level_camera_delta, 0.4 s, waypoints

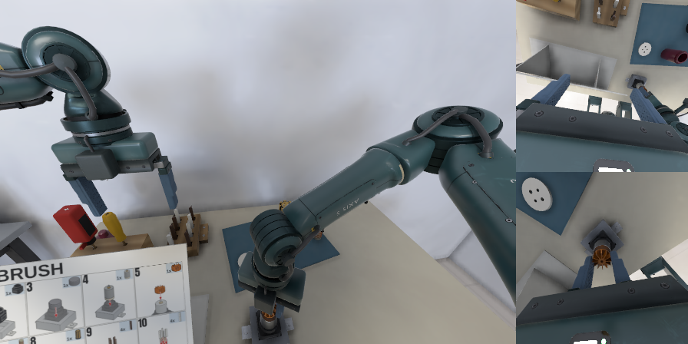R 24 414 174, 0 100 1, 93 1 -36, 31. L -214 198 236, 0 100 0, 99 0 15, 110. Base. Head -9 29. Camera 529, 0 49 87, 100 0 0

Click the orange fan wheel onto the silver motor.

R500507500500500500469 L500500500 B500500500
